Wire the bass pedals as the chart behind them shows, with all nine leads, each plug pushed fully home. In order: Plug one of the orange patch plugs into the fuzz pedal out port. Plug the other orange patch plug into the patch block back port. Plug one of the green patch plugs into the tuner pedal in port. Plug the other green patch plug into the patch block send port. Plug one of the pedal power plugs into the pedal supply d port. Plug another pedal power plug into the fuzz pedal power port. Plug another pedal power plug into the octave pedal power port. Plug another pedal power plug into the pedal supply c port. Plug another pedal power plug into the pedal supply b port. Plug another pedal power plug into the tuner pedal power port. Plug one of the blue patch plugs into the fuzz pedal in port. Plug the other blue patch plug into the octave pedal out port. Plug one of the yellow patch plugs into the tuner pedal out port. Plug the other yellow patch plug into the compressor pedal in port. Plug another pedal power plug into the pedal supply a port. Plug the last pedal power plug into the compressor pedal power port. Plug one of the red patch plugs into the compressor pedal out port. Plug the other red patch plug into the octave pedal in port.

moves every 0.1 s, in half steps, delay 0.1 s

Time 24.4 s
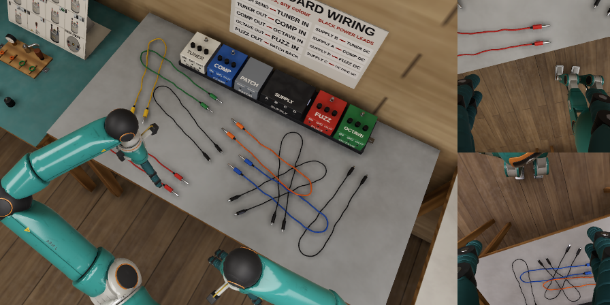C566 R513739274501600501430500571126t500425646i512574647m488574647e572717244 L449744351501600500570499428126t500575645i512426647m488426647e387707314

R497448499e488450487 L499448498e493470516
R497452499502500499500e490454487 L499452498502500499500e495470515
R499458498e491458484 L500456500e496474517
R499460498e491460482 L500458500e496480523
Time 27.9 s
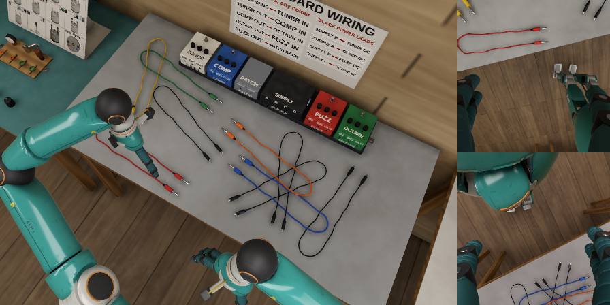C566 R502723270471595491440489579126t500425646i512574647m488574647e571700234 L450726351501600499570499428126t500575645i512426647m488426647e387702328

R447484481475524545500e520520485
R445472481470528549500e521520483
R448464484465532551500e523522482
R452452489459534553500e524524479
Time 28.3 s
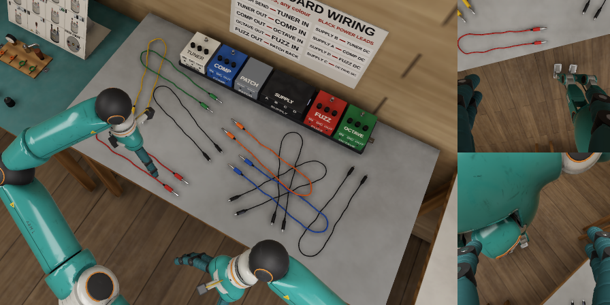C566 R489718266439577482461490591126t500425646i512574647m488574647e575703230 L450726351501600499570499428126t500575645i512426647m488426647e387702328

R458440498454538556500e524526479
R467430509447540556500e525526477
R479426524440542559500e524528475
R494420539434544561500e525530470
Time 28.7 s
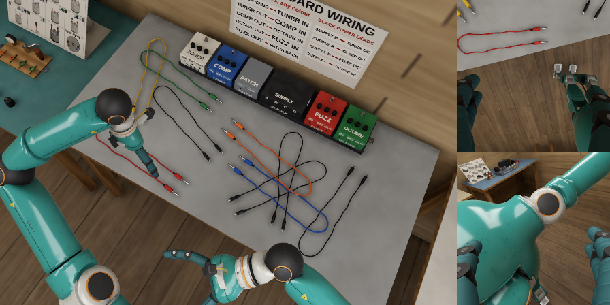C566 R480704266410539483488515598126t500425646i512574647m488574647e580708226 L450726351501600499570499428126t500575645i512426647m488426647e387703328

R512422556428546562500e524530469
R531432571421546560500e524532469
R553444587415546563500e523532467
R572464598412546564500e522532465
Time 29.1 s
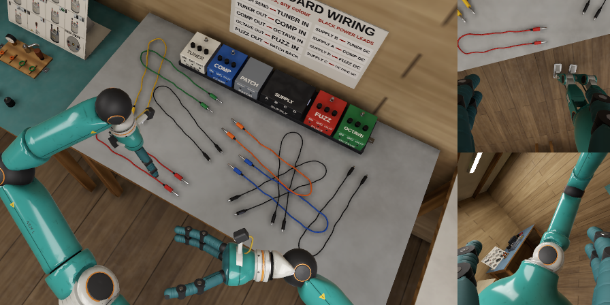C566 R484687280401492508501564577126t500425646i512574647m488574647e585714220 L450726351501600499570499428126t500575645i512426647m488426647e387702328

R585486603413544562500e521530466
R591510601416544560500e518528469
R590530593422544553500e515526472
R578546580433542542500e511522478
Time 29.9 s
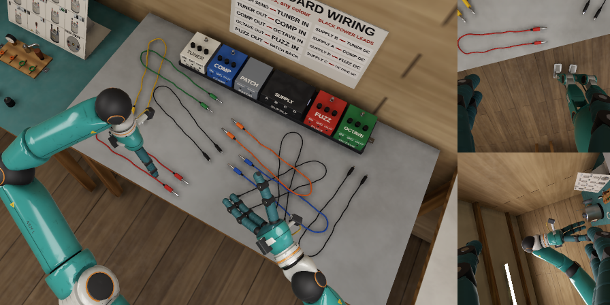C566 R517699317445487582465593491126t500425646i512574647m488574647e591723209 L450726351501600499570499428126t500575645i512426647m488426647e387702328

R575620525434536501500e504500490
R589626511432538502500e505494487
R597630495431540505500e505492485
R599628477431540505500e505492485
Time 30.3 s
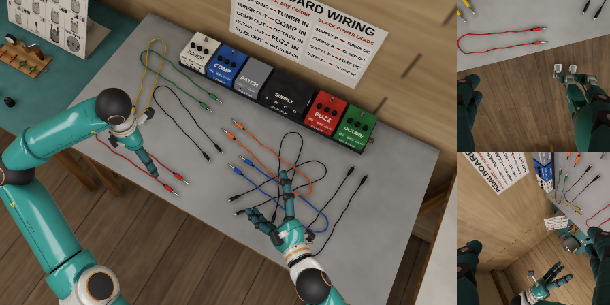C566 R534726321468529590456580459126t500425646i512574647m488574647e591723207 L450726351501600499570499428126t500575645i512426647m488426647e387702328

R596618459432538504500e504490483
R586610446437536504500e503490486
R576598432439534503500e503490486
R567586425441532503500e504492488
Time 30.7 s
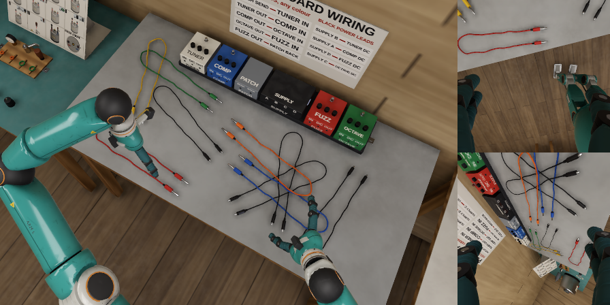C566 R554752311489569572440553440126t500425646i512574647m488574647e593722203 L450726351501600499570499428126t500575645i512426647m488426647e387702328

R556574419445528503500e503494490
R548560418450526503500e503494490
R540548419453522502500
R534538424456520503500
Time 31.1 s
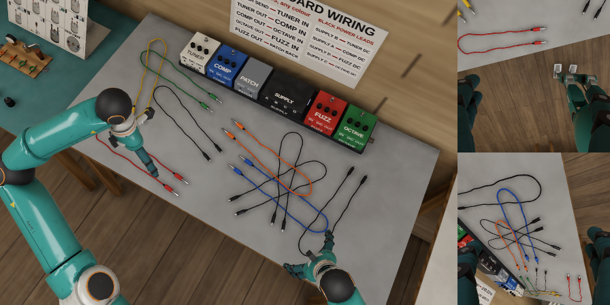C566 R566767293499591541426527438126t500425646i512574647m488574647e593721199 L450726351501600499570499428126t500575645i512426647m488426647e387702328

R528528430460518503500
R522522437466514501500
R516516444470512501500
R513510452475510502500
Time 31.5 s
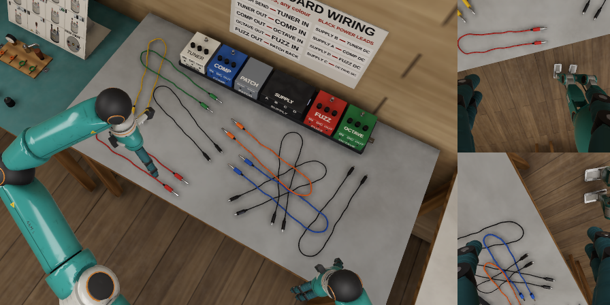C566 R572773277501599515419509443126t500425646i512574647m488574647e594720198 L450726351501600499570499428126t500575645i512426647m488426647e387702328

R510506461481508501500
R508506471486504502500
R505504481489502500500
R503502490494502500500
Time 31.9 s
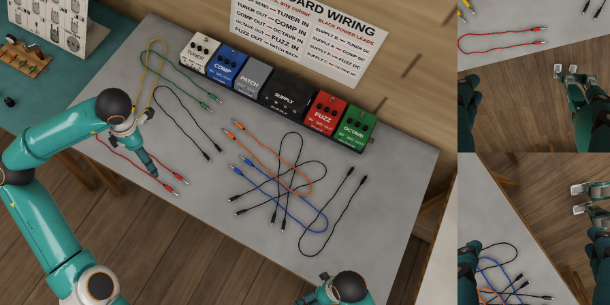C566 R574775269500600501416501446126t500425646i512574647m488574647e594719196 L450726351501600499570499428126t500575645i512426647m488426647e387702328

hold
hold
R488506513t500502500i500498500m500498500 L500500500501500502500t500497500i500503500m500503500
R476512527t500511500i500489500m500489500 Lt500489500i500511500m500511500e499494498
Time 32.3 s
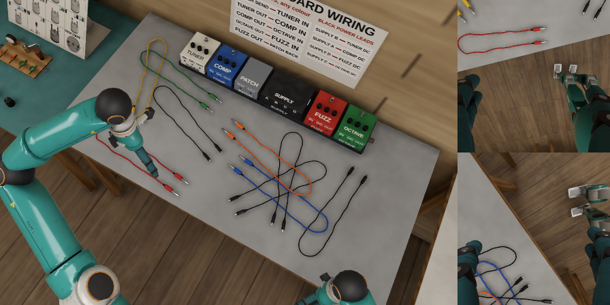C566 R574775269500600500415500447126t500425646i512574647m488574647e594719196 L450726351501600499570499428126t500575645i512426647m488426647e387702328

R461522542t500512500i500488500m500488500 L500502500501500502500t500488500i500512500m500512500
R448528553t500510499i500489499m500489499 Lt500490500i500511500m500511500
R440536559t500508499i500490499m500490499 Lt500492500i500511500m500511500
R440534564502500499500t500506500i500489500m500489500 Lt500494500i500511500m500511500
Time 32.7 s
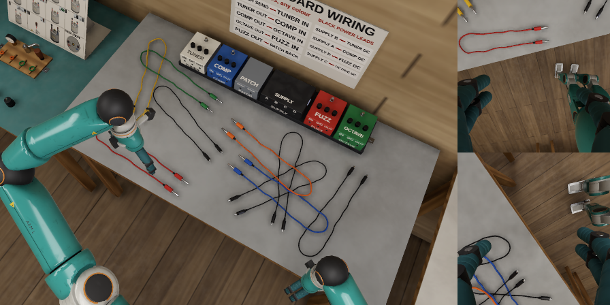C566 R565780278500600499415499447105t500438645i512560647m488560647e591722206 L450726351500600500570500428105t500562646i512440647m488440647e387702328

R443532562t500506500i500488500m500488500 Lt500494500i500511500m500511500
R447530554t500506500i500487500m500487500 Lt500494500i500511500m500511500
R459524543t500507500i500488500m500488500 Lt500493500i500511500m500511500
R471516529t500508500i500488500m500488500 Lt500492500i500511500m500511500
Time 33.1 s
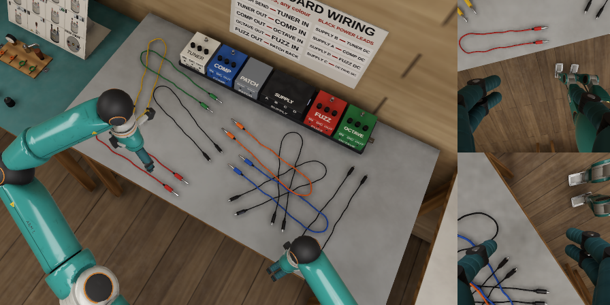C566 R553787291500600500415500447083t500445645i512546646m488546646e585727221 L450726351500600500570500428084t500555646i512453647m488453647e387702328

R485508515t500509500i500488500m500488500 L500498500t500492500i500512500m500512500
Rt500509500i500488500m500488500 Lt500491500i500512500m500512500
Rt500509500i500488500m500488500 Lt500491500i500512500m500512500
Rt500509500i500488500m500488500 Lt500491500i500512500m500512500
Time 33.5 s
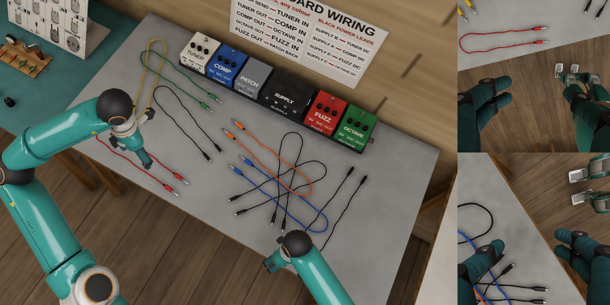C566 R550788294500600500415500447059t500456646i512532647m488532647e582728226 L450726351500600500570500428061t500545646i512467647m488467647e387702328

Rt500512500i500489500m500489500 Lt500489500i500513500m500513500
Rt500512500i500495500m500495500 Lt500488500i500506500m500506500 B501501501
Rt500512500i500495500m500495500 Lt500487500i500506500m500506500 B504504503
Rt500512500 Lt500487499 B509509505
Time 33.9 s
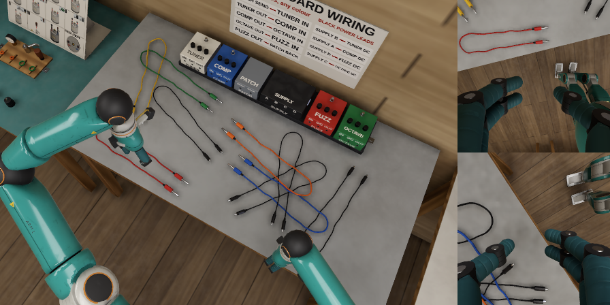C566 R550788294500600500415500447035t500469646i512521647m488521647e582728226 L449726351500600500570500428036t500532646i512478647m488478647e387702328

Rt500503499i500496499m500496499 Lt500496499i500505499m500505499 B514514508
Rt500511496i500490497m500490497 Lt500489496i500510497m500510497 B519518511
Rt500502500i500499500m500499500 Lt500497499i500502499m500502499 B523522513
Rt500510497i500494498m500494498 Lt500491497i500505498m500505498 B526526515
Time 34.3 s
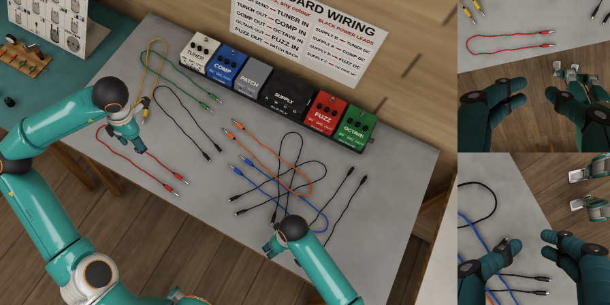C566 R548788305500600500417500444018t500479644i512515645m488515645e582728236 L446726360500600500572500430018t500520644i512486645m488486645e385702334

Rt500499502i500505502m500505502 Lt500501502i500495501m500495501 B529529518
Ri500504501m500504501 B532532520
Rt500497502 B535535521
B536537522
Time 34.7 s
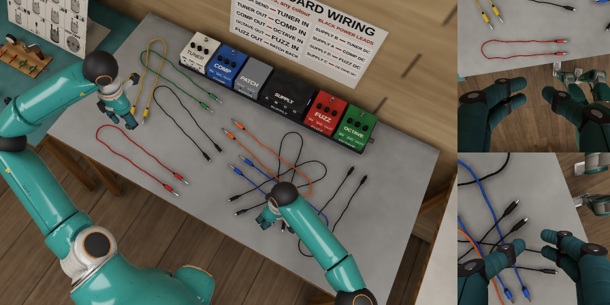C566 R543788328500600500420500440019t500480645i512517646m488517646e581728259 L438726377500600500575500434020t500520645i512483646m488483646e379702347

B537538523
B538539524
B539539523
B538538523
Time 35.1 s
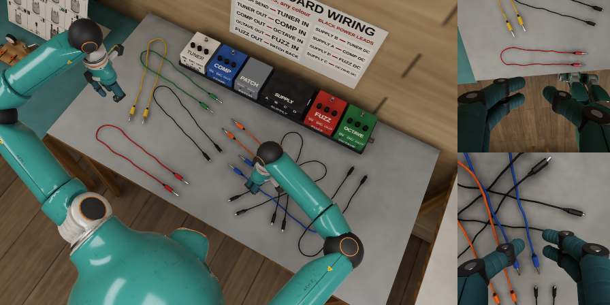C566 R535788356500600500424500434021t500480645i512519646m488518646e578728290 L427726398500600500580500440021t500520646i512482646m488482646e370702364

B537537522
B535536522
B533533520
B530530519
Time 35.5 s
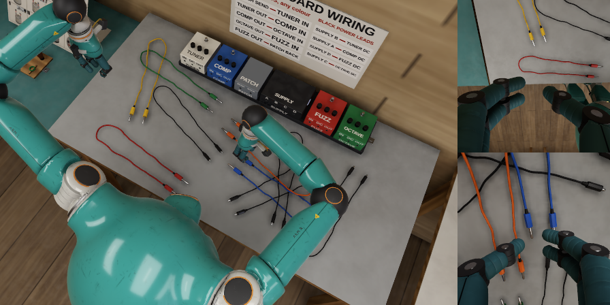C566 R525788383500600500429500430021t500480645i512519646m488519646e572728320 L415726417500600500584500445021t500520646i512482646m488482646e360702380

B527527517
B524524514
B520520511
B516515509
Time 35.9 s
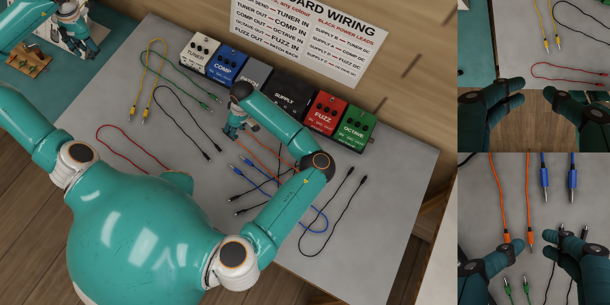C566 R518788402500600500432500426021t500480645i512519646m488519646e567728343 L406726431500600500586500449021t500520646i512482646m488482646e352702391

B511510507
B506506504
hold
hold
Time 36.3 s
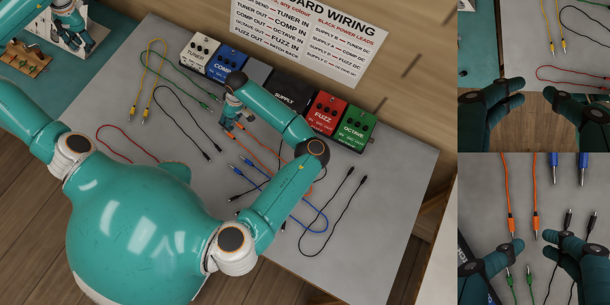C566 R515788409500600500434500425021t500480645i512519646m488519646e564728352 L402726436500600500587500451021t500520646i512482646m488482646e349702396

hold
hold
L500502502
hold
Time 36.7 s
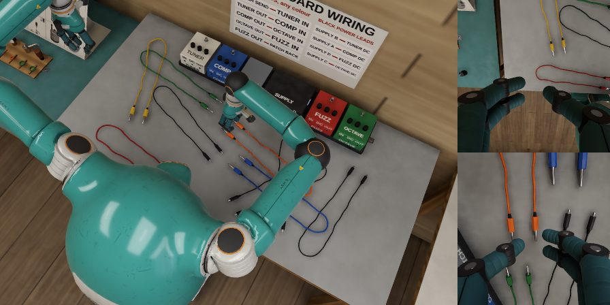C566 R515788408500600500434500425021t500480645i512519646m488519646e564728352 L402726435500600500587500451021t500520646i512482646m488482646e349702396

hold
hold
E495500
E473500
E444500
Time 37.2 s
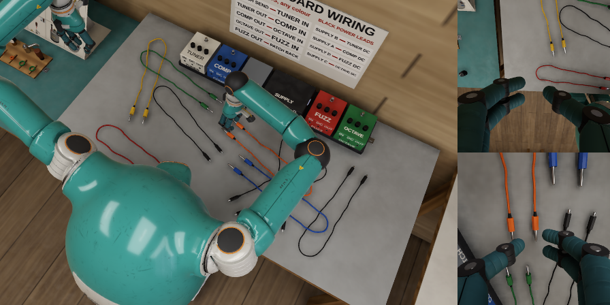C566 R515788408500600500434500425021t500480645i512519646m488519646e564728352 L402726435500600500587500451021t500520646i512482646m488482646e349702396

E420500
E416500
E435500
hold
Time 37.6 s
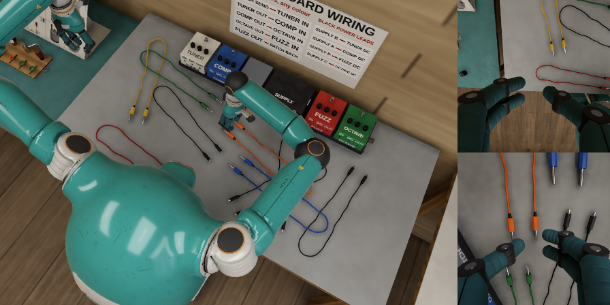C566 R515788408500600500434500425021t500480645i512519646m488519646e564728352 L402726435500600500587500451021t500520646i512482646m488482646e349702396

hold
hold
hold
hold
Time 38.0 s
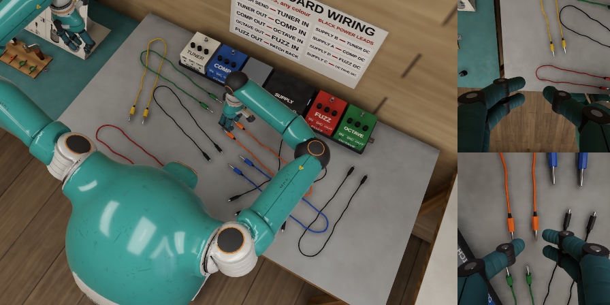C566 R515788408500600500434500425021t500480645i512519646m488519646e564728352 L402726435500600500587500451021t500520646i512482646m488482646e349702396

hold
R500504500
R501520497
R502540495
R503564494500502500500
R505578493
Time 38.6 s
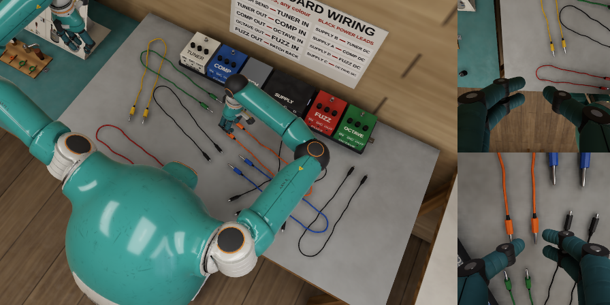C566 R515793408500600500434500425021t500480645i512519646m488519646e565731352 L402726435500600500587500451021t500520646i512482646m488482646e349702396

R503580494
R503570496
R501550497
R500530500
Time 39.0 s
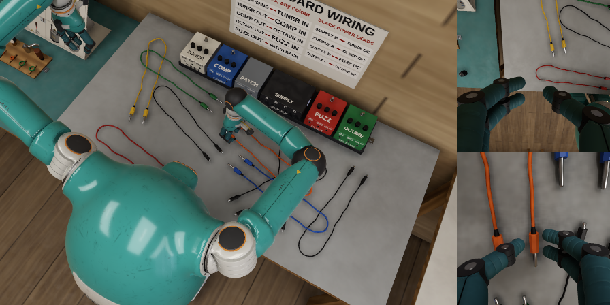C566 R515809407500600500433500426021t500480645i512519646m488519646e564740351 L402726435500600500587500451021t500520646i512482646m488482646e349702396

R500514500
hold
hold
hold
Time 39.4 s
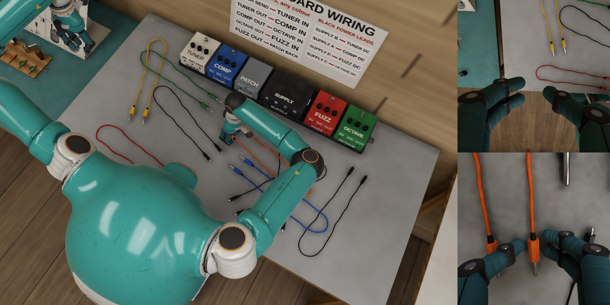C566 R515812406500600501433500426021t500480645i512518646m488518646e564742350 L402726435500600500587500451021t500520646i512482646m488482646e348702396

Rt500504500i500497500m500497500
Ri500496500m500496500
Rt500505500
Rt500505500i500496500m500496500
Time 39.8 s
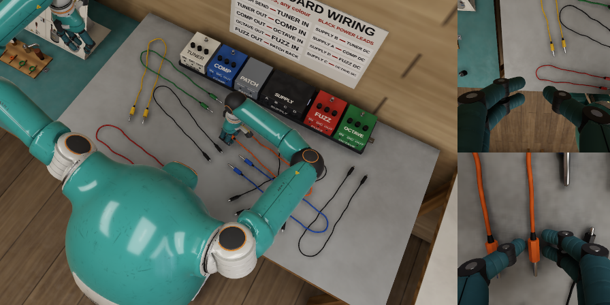C566 R515812407500600501433501426018t500481645i512517646m488517646e564742350 L402726435500600500587500451021t500520646i512482646m488482646e349702396

Rt500505500i500496500m500496500
Rt500505500
Rt500505500i500496501m500496501
Rt500501499i500496500m500501500
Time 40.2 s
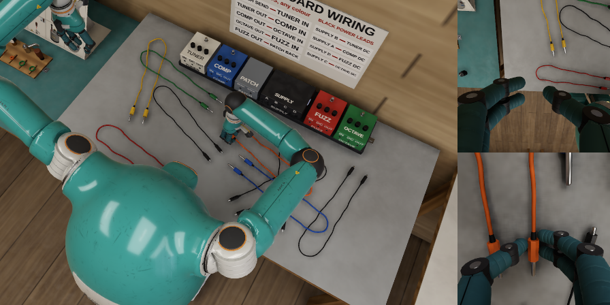C566 R516812407500600501433501426011t500484646i512512646m488513646e564742350 L402726435500600500587500451021t500520646i512482646m488482646e349702396

Rt500500499i500495500
Rt500503499i500499500m500498500
R501504497t500511496i500495498m500492498
R502488499t500519492i500490495m500487495
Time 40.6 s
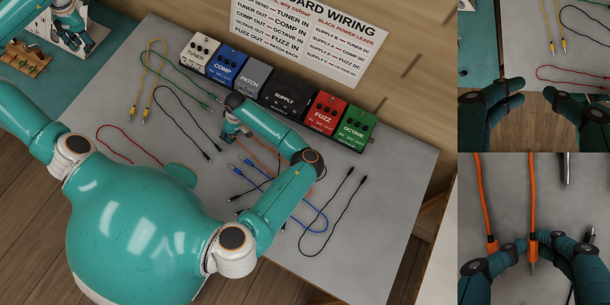C566 R515812407500600501433501426010t500484646i512510647m488513647e564742351 L402726435500600500587500451021t500520646i512482646m488482646e349702396

R502466499t500522490i500485493m500483493
R503436501500502500500m500484493
R507420496500506500500e512450498
R533428481500522500500e531452478
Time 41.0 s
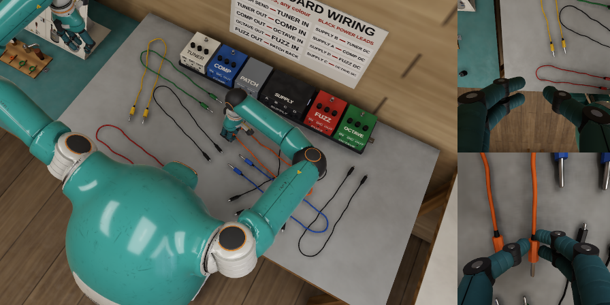C566 R516805406500600500433500426006t500488645i512510646m488512647e565738350 L402726435500600500587500451021t500520646i512482646m488482646e349702396

R564452464498540501500
R584478453498552501500
R591494449498556501500
R592500448498556501500
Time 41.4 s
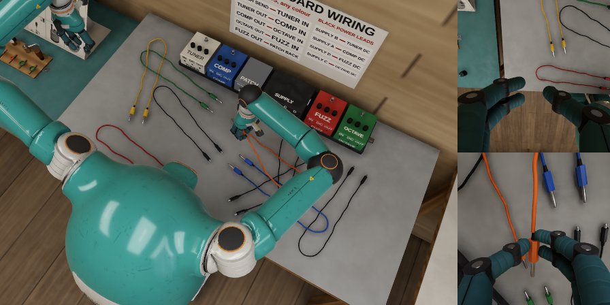C566 R527794400500600500416500446006t500488645i512510646m488512647e575731342 L402726435500600500587500451021t500520646i512482646m488482646e348702396

R592500448500556500500
R592500448499552498500
R592500448497544499500e536482422
R592500448498536501500e531480421
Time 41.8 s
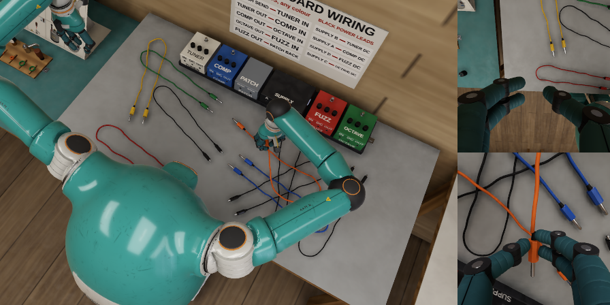C566 R547794389500600500401500484006t500488645i512510646m488512647e585730324 L402726435500600500587500451021t500520646i512482646m488482646e348702396

R592500448500528500500e526484421
R593500450500518500500e520486425
R594502454500514500500e515486432
R595500476499526498500e508488457
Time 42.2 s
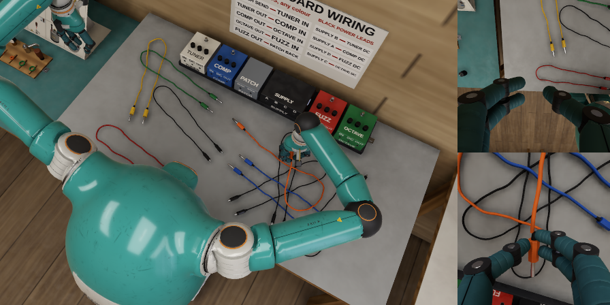C566 R567794378499600500400500506006t500488645i512510646m488512647e591726307 L402726435500600500587500451021t500520646i512482646m488482646e349702396

R591506502497540499500
R572512538500548500500
R549522558500546500500
R528528551499528498500
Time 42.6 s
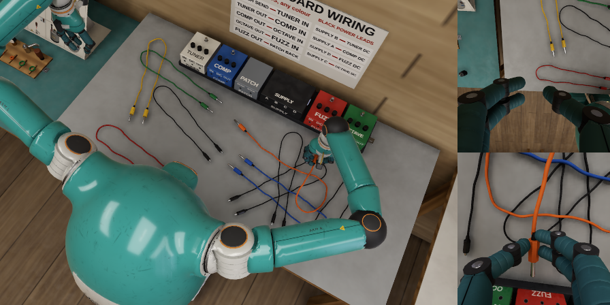C566 R586795378499600500405499532006t500488645i512510646m488512647e592726304 L402726435500600500587500451021t500520646i512482646m488482646e349702396

R517524534501510497500
R509516516
hold
hold
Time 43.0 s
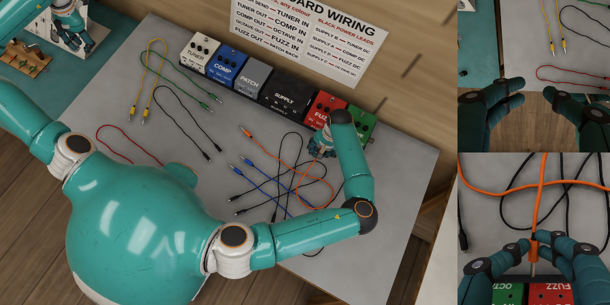C566 R590800386500600499410500544006t500488645i512510646m488512647e590730312 L402726435500600500587500451021t500520646i512482646m488482646e349702396

hold
hold
hold
hold
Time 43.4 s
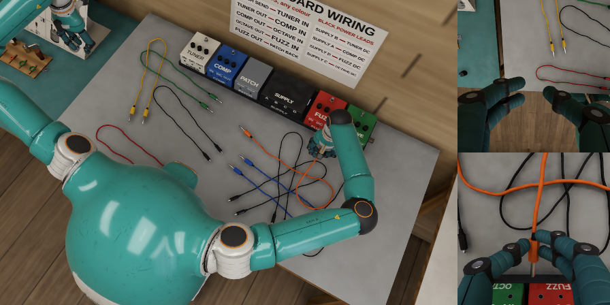C566 R590800386500600500410500544006t500488645i512510646m488512647e590730312 L402726435500600500587500451021t500520646i512482646m488482646e349702396

R505502520500498500500
R510506542500496500500
R513510555500494500500
R514508554
